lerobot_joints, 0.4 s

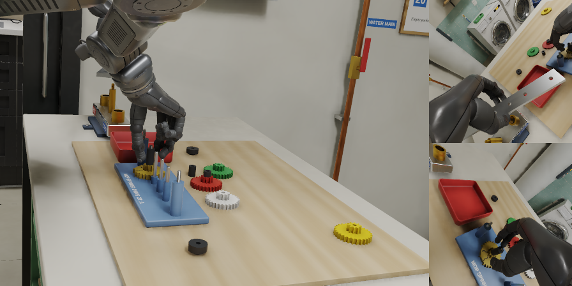R joints 104 16 -114 110 55 -54 81, 439 48 67, 0 0 -100, 87 49 0, 28, tips 15 26 125, 24 69 126, 6 69 125, -10 40 66, -21 39 60. L joints 127 81 -116 121 86 -60 21, 424 322 182, 0 0 -100, -94 35 0, 23, tips 15 -28 124, 24 -65 126, 6 -66 125, -10 -43 56, -22 -42 51. Torso joints 298. Base. Camera 194 -827 355, 37 89 -28, 93 -36 10
{"right_j1.pos": 104.5, "right_j2.pos": 16.4, "right_j3.pos": -113.9, "right_j4.pos": 109.7, "right_j5.pos": 54.8, "right_j6.pos": -53.8, "right_j7.pos": 81.0, "right_grip.pos": 29, "right_thumb_x.pos": 14.8, "right_thumb_y.pos": 25.7, "right_thumb_z.pos": 124.9, "right_index_x.pos": 23.6, "right_index_y.pos": 68.7, "right_index_z.pos": 125.5, "right_middle_x.pos": 5.9, "right_middle_y.pos": 68.7, "right_middle_z.pos": 125.2, "right_ring_x.pos": -9.9, "right_ring_y.pos": 40.2, "right_ring_z.pos": 65.8, "right_little_x.pos": -21.4, "right_little_y.pos": 39.1, "right_little_z.pos": 59.6, "left_j1.pos": 126.8, "left_j2.pos": 80.8, "left_j3.pos": -115.9, "left_j4.pos": 120.5, "left_j5.pos": 85.9, "left_j6.pos": -59.7, "left_j7.pos": 21.5, "left_grip.pos": 24, "left_thumb_x.pos": 15.1, "left_thumb_y.pos": -27.6, "left_thumb_z.pos": 124.2, "left_index_x.pos": 23.8, "left_index_y.pos": -65.0, "left_index_z.pos": 125.5, "left_middle_x.pos": 5.8, "left_middle_y.pos": -65.5, "left_middle_z.pos": 124.6, "left_ring_x.pos": -10.4, "left_ring_y.pos": -43.2, "left_ring_z.pos": 55.7, "left_little_x.pos": -22.1, "left_little_y.pos": -41.7, "left_little_z.pos": 50.7, "t1.pos": 298.5, "forward.pos": 0.0, "left.pos": 0.0, "turn_left.pos": 0.0}

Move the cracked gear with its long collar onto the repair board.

{"right_j1.pos": 101.8, "right_j2.pos": 16.1, "right_j3.pos": -114.7, "right_j4.pos": 109.1, "right_j5.pos": 51.3, "right_j6.pos": -53.7, "right_j7.pos": 82.4, "right_grip.pos": 13, "right_thumb_x.pos": 14.9, "right_thumb_y.pos": 34.9, "right_thumb_z.pos": 124.9, "right_index_x.pos": 23.6, "right_index_y.pos": 60.6, "right_index_z.pos": 125.5, "right_middle_x.pos": 5.9, "right_middle_y.pos": 60.6, "right_middle_z.pos": 125.2, "right_ring_x.pos": -9.9, "right_ring_y.pos": 40.2, "right_ring_z.pos": 65.8, "right_little_x.pos": -21.2, "right_little_y.pos": 39.3, "right_little_z.pos": 59.5, "left_j1.pos": 126.8, "left_j2.pos": 80.8, "left_j3.pos": -115.9, "left_j4.pos": 120.5, "left_j5.pos": 86.0, "left_j6.pos": -59.7, "left_j7.pos": 21.5, "left_grip.pos": 8, "left_thumb_x.pos": 17.1, "left_thumb_y.pos": -47.7, "left_thumb_z.pos": 118.1, "left_index_x.pos": 21.8, "left_index_y.pos": -53.1, "left_index_z.pos": 121.7, "left_middle_x.pos": 6.1, "left_middle_y.pos": -56.6, "left_middle_z.pos": 121.5, "left_ring_x.pos": -10.7, "left_ring_y.pos": -43.5, "left_ring_z.pos": 55.5, "left_little_x.pos": -21.6, "left_little_y.pos": -41.7, "left_little_z.pos": 50.7, "t1.pos": 298.6, "forward.pos": 0.0, "left.pos": 0.1, "turn_left.pos": 0.0}
